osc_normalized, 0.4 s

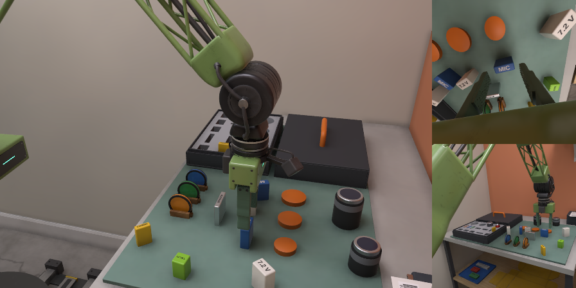R 890 -106 895, 0 0 -100, -10 -100 0, 60. Base. Camera 940 -691 1332, -16 88 -44, 98 18 -1

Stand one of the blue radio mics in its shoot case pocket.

[0.002, -0.006, -0.036, 0.000, 0.000, 0.000, -0.15, 0.000, 0.000, 0.000]
